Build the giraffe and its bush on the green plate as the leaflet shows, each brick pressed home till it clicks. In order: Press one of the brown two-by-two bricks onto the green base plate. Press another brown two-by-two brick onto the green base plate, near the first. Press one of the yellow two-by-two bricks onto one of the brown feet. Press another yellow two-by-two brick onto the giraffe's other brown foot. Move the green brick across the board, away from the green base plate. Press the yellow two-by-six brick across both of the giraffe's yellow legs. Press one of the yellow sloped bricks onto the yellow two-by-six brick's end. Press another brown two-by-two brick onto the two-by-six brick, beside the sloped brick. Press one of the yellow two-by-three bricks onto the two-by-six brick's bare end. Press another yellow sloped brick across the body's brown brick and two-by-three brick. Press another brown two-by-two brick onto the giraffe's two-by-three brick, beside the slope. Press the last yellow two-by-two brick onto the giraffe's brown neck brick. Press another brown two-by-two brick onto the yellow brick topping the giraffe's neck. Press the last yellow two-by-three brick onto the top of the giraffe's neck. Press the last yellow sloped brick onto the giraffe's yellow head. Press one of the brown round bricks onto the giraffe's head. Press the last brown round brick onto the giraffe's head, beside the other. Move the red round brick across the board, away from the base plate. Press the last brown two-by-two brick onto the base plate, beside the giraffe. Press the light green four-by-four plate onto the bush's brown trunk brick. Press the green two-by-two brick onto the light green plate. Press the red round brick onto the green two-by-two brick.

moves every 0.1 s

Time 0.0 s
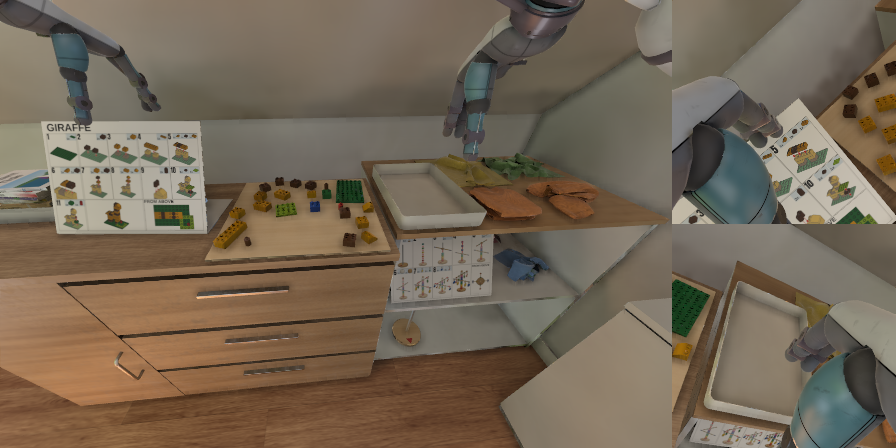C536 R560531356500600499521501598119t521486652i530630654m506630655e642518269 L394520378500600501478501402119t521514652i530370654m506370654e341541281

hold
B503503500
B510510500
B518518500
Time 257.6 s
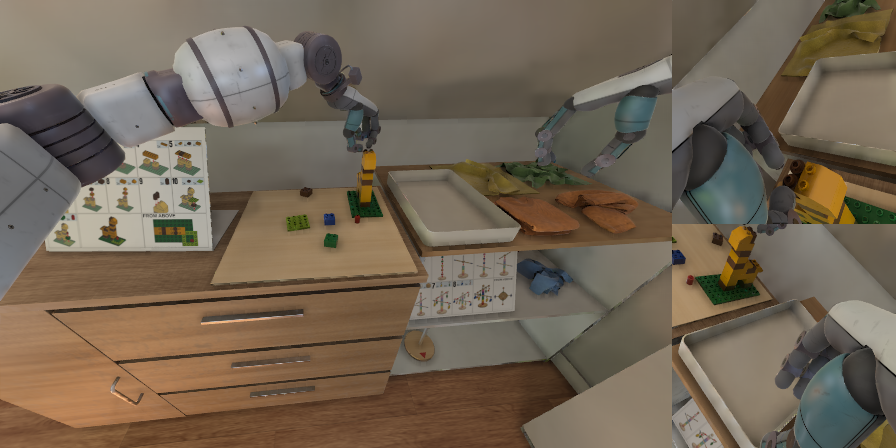C536 R613541353500600499446500584045t521525653i530590654m506590654e661538239 L523552410512599498432507427009t524463633i526421635m509446592e403523332

L506485498500501501500
L519482492501504503500
L534484486503508505500e527486507
L546490481505511507500e535484508
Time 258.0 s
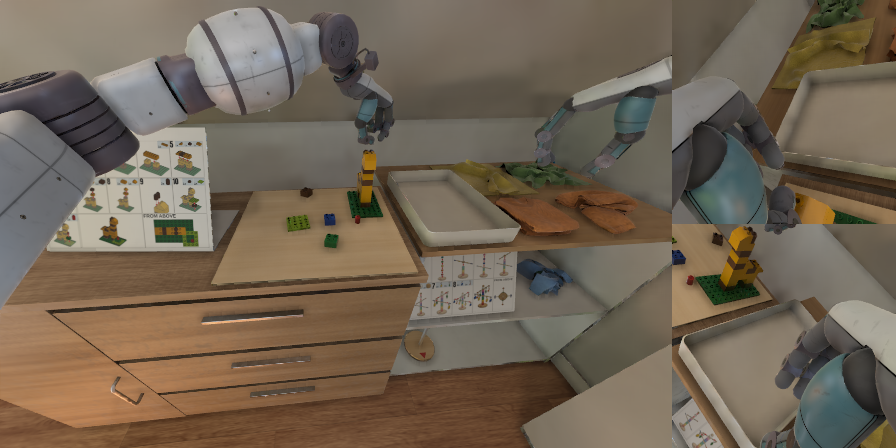C536 R613541353500600499446500584045t521525653i530590654m506590654e661539239 L532546406508600500426506432009t524463633i526421635m509446593e410520334

L552496477507512508500e538486508
L552500474507513508500e538490507
L545500470507513507500e530490504
L533500463507513506500e517490501
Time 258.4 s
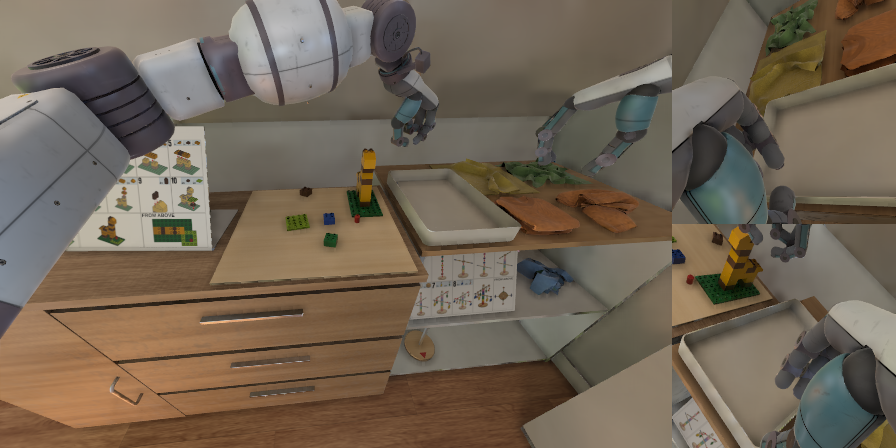C536 R613540353500600499446501584045t521525653i530590654m506590654e661538239 L552545394497599510415503448009t524463633i526421635m509446593e425514336

L512507462508513506500
L485520471508513506500
L465534485507512505500
L458540497506511504500e458520493
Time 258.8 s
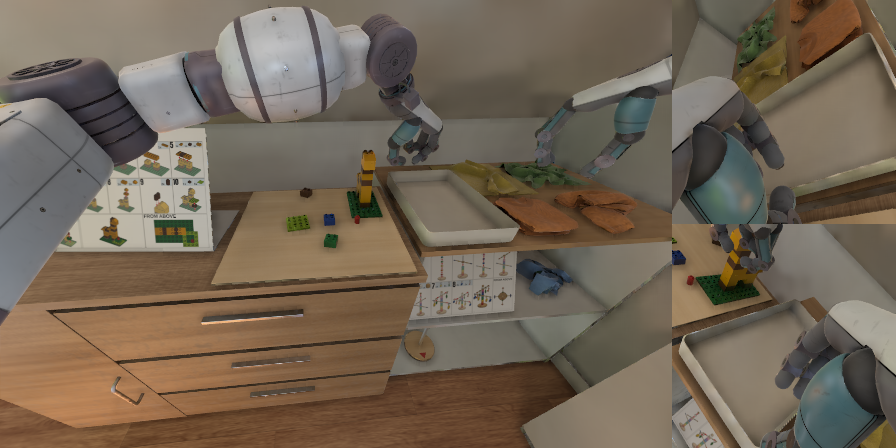C536 R613541353500600500446500584045t521525653i530590654m506590654e661539239 L545555384492597523407501464009t524463633i526421635m509446593e418517335

L458542503504508503500e460521492
L460540505e462522491
L461540506500501501500e464522490
L461540506e466522489
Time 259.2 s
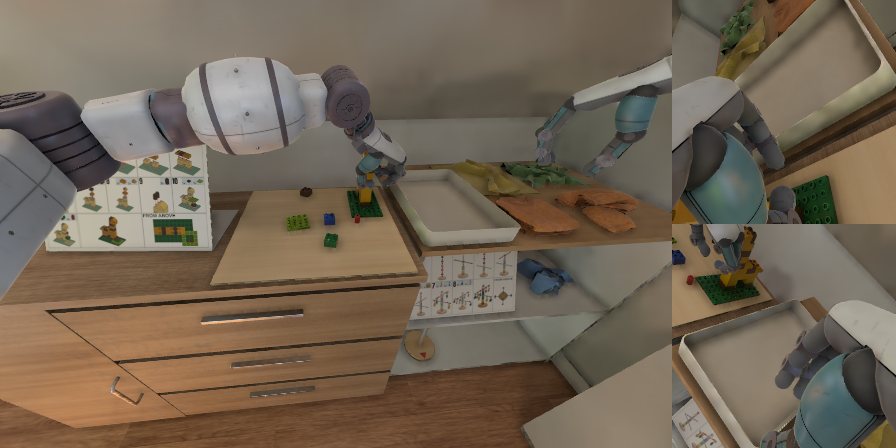C536 R613540353500600499446500584045t521525653i530590654m506590654e661538239 L528571387491596527405500469009t524463633i526421635m509446593e401525332

L464537506e470520489
L470532505499500500500e475518490
L479525504e484512493
L490513502
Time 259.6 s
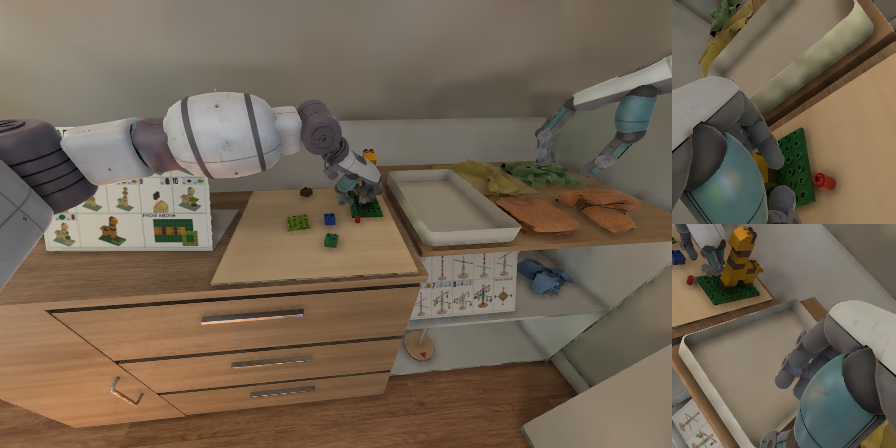C536 R613541353500600499446500584045t521525653i530590654m506590654e661539239 L517584389491596526405500469009t524463633i526421635m509446593e391533328

hold
hold
hold
L504507494
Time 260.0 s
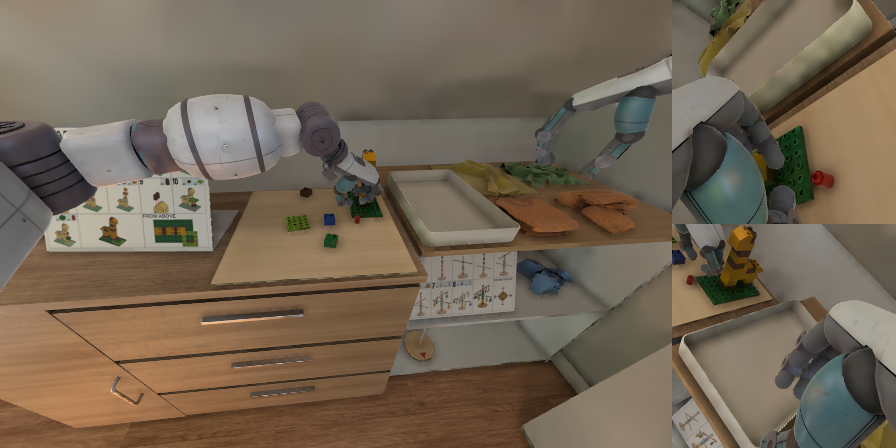C536 R613541353500600499446500584045t521525653i530590654m506590654e661539239 L517584389491596526405500469009t524463633i526421635m509446593e390533328

L508516488
L507521490
L503519497
L500512500
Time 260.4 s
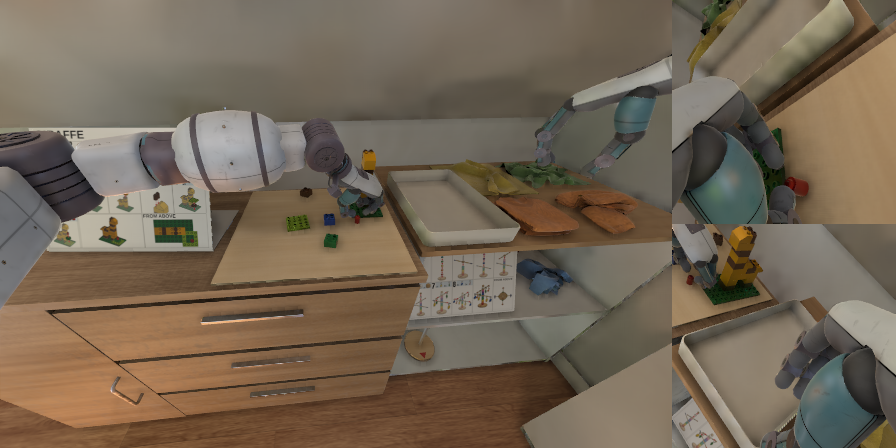C536 R613541353500600499446500584045t521525653i530590654m506590654e661539239 L519592386491596526405500469009t524463633i526421635m509446593e391536328

hold
hold
hold
Lt500499500i500502500
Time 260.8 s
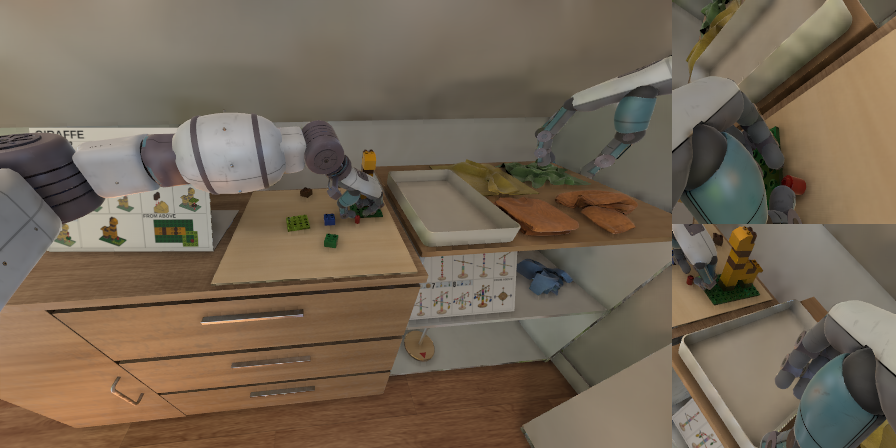C536 R613541353500600499446500584045t521525653i530590654m506590654e661539239 L519592386491596526405500469009t524463633i526421635m509446593e391537328

Lt501496500i501505500
hold
Lt500496500i500505500
Lt500497500i501505500
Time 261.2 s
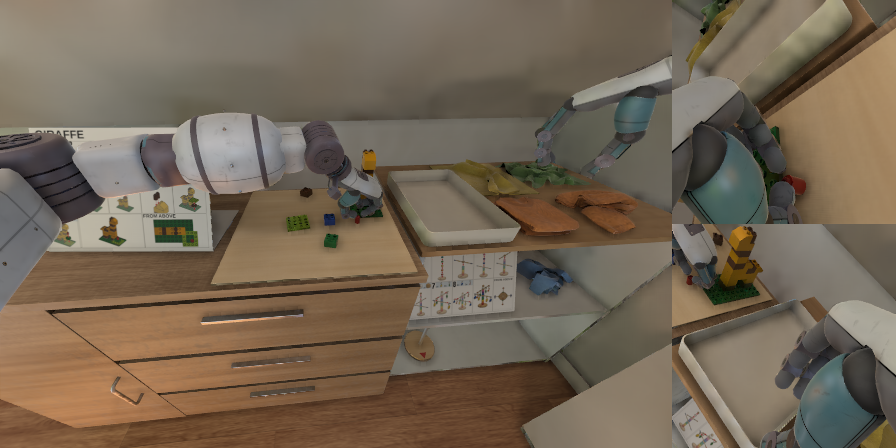C536 R613541353500600499446500584045t521525653i530590654m506590654e661539239 L519592386491596526405500469002t524459633i527427636m509446593e391537328

Li501505500
Lt500497500i501505500
Lt500497500i500505500
Lt500496500i500504500
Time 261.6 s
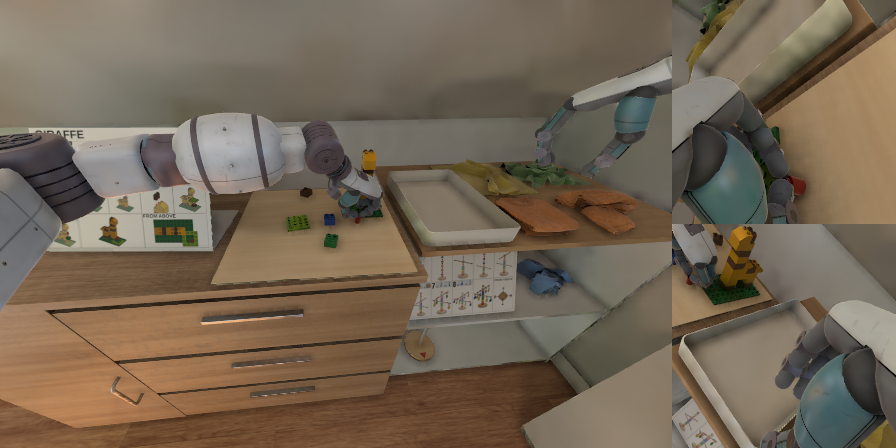C536 R613541353500600499446500584045t521525653i530590654m506590654e661539239 L519592386491596526405500469000t524456634i528432636m509446593e391537328

Lt500500499i500501500
Lt500498498i500502498m500500498
L500501500t501497497i501504497m500501496
Li501503498
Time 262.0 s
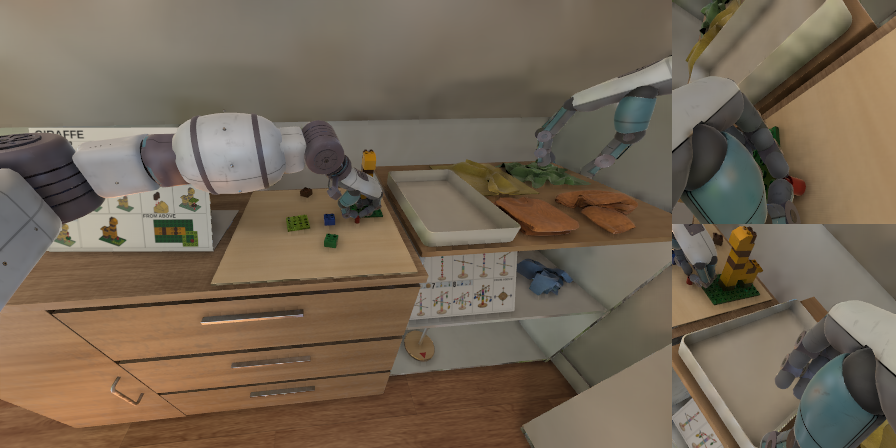C536 R613541353500600499446500584045t521525653i530590654m506590654e661539239 L519592386491596526405500469000t524456633i528433635m509446590e391537328

Lt501496499m500500496
Lt500497499i500502499m500500496
Lm500500496
Lt500498499m500499497
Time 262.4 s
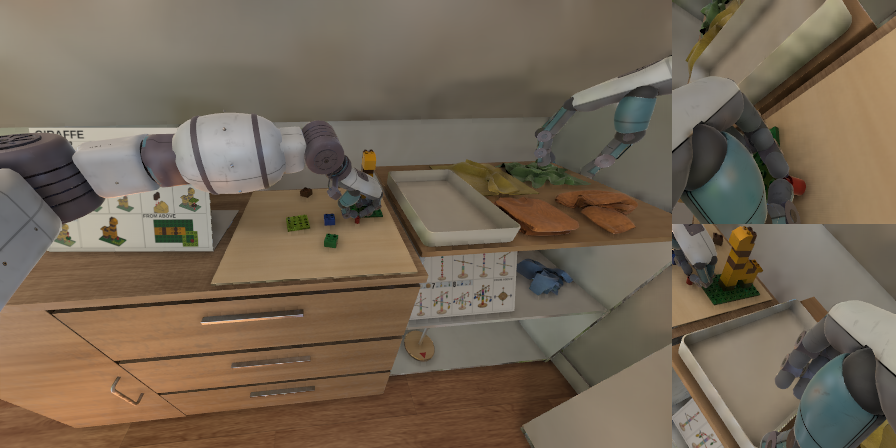C536 R613541353500600499446500584045t521525653i530590654m506590654e661539239 L519592386491596526405500469000t524456633i527433635m509446585e391537328

hold
hold
L500496500
L500492500
L500489500
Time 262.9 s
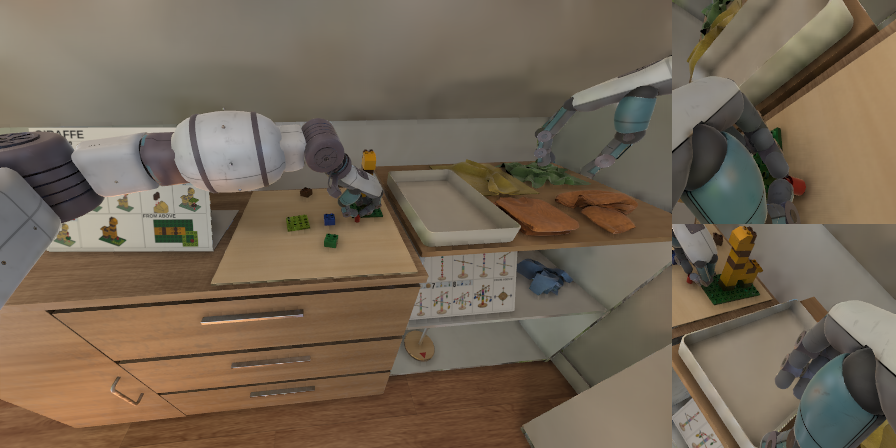C536 R613541353500600499446500584045t521525653i530590654m506590654e661539239 L519591386491596526405500469000t524456633i527433635m509446584e391536328

L500488500
L500486500e501490500
L501486500
L501491500
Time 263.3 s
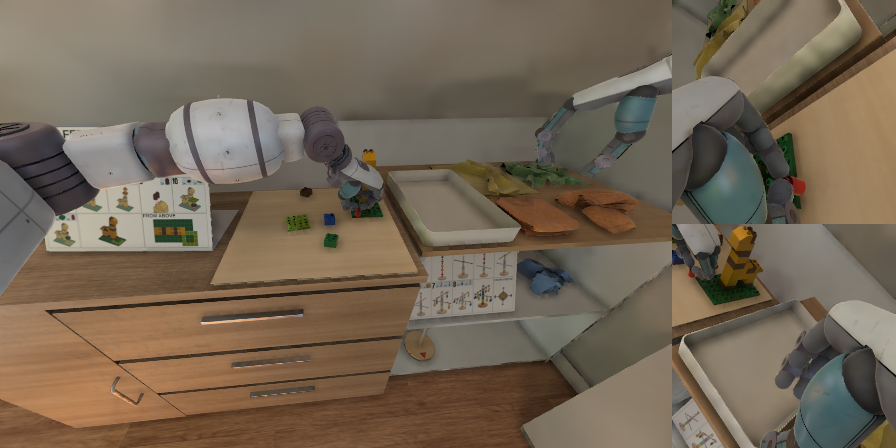C536 R613541353500600499446500584045t521525653i530590654m506590654e661538239 L519585385491596526405500469000t524456633i527433635m509446584e391533328

L500497500
hold
hold
L506499485
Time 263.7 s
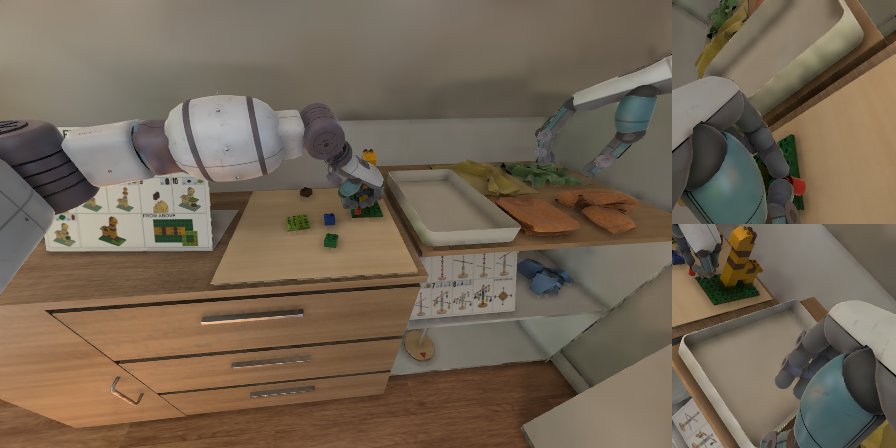C536 R613541353500600499446500584045t521525653i530590654m506590654e661538239 L519584385491596526405500469000t524456633i527433635m509446584e391533328

L513499469
L517501459500501500500e502497501
L517505458e504498502
L513514467t501497499i501503499e503503502
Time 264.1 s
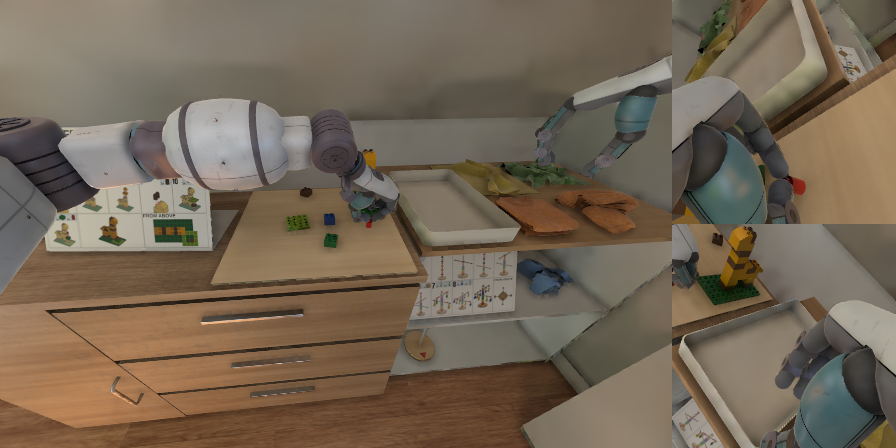C536 R613541353500600499446500584045t521525653i530590654m506590654e661539239 L526585368492596527405500470000t524456633i527433635m509446584e392532329

L508521480m500500499
L503516492t501496499i501504498m500500498
Lt500497499i500502498
L500500500500500499500t500498499m500499500
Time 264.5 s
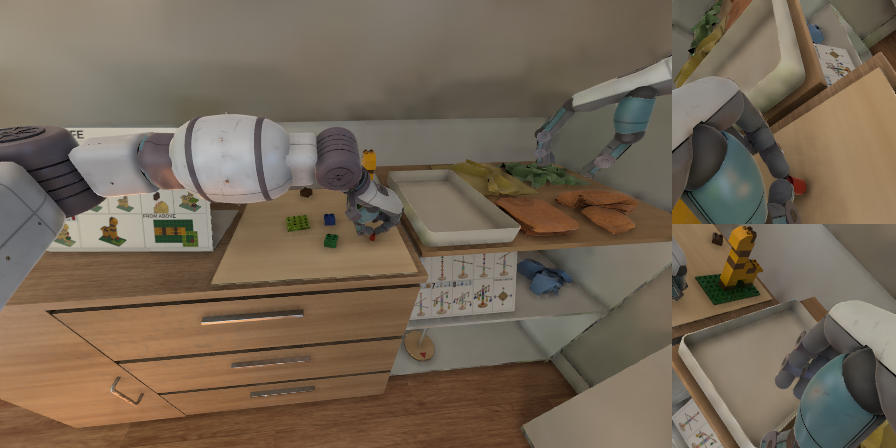C536 R613541353500600499446500584045t521525653i530590654m506590654e661539238 L527591365492596526405500470000t524456633i528433635m509445583e393535329

Li500502499m500500501
Lm500500502
hold
L500502500
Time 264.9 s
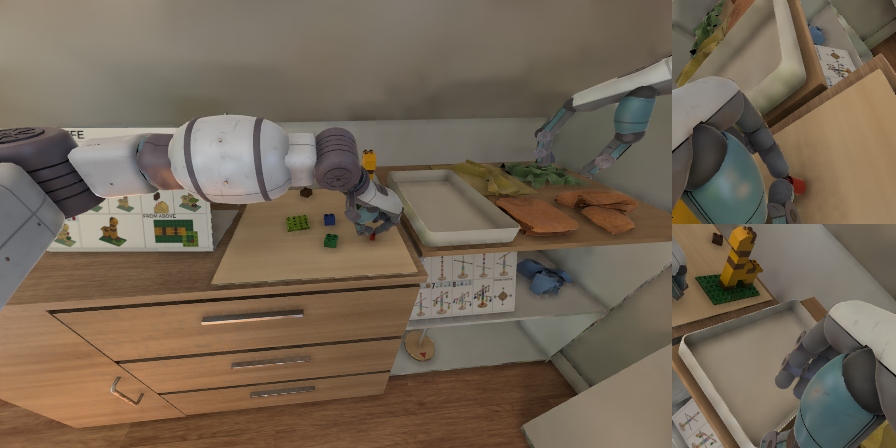C536 R613541353500600499446500584045t521525653i530590654m506590654e661539239 L527591365492596526405500470000t524456633i527433635m509445585e393535329

L500504500
L500505500
L500505500
L500505500
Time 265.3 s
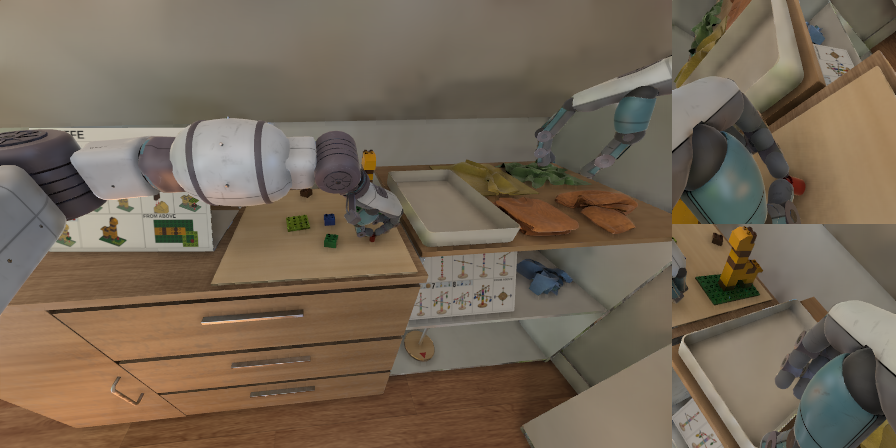C536 R613541353500600499446500584045t521525653i530590654m506590654e661539239 L527592365492596526405501470000t524456633i528433635m509445585e393536329

L500500500
hold
hold
hold
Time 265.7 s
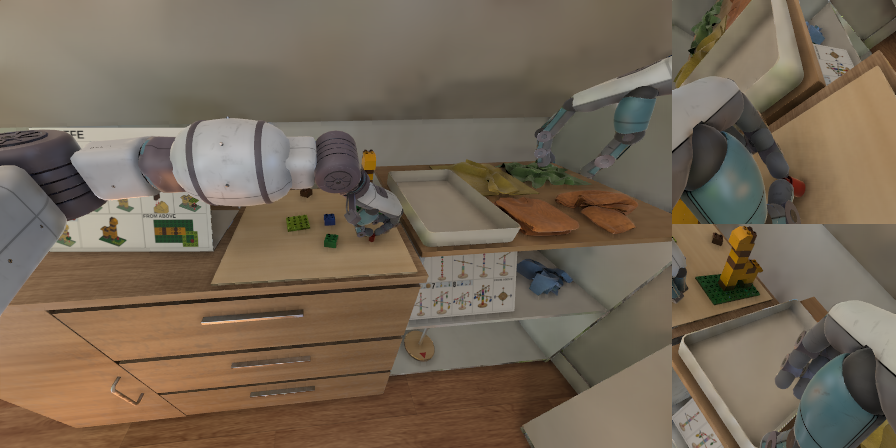C536 R613541353500600499446500584045t521525653i530590654m506590654e661539239 L527592365492596526405500470000t524456633i528433635m509445585e393536329

hold
hold
Lt500499500i500501500
Lt500501500i500501500
Li500499500
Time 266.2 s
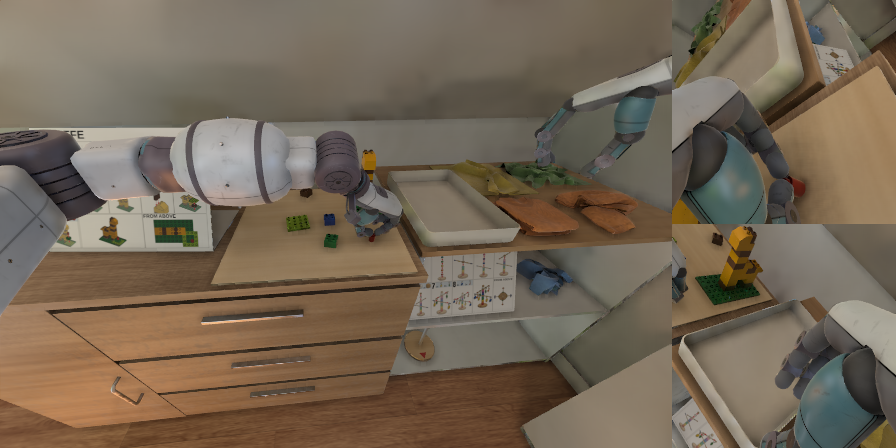C536 R613541353500600499446500584045t521525653i530590654m506590654e661539239 L527592365492596526405500470000t524456633i527433636m509445585e393536329

Lt500501500
Lt500502500i499496500m500500501
R497500501 L500499500t500505500i499492500m500501504
R483498509500504501500 L500493500t500508500i498489500m500500506
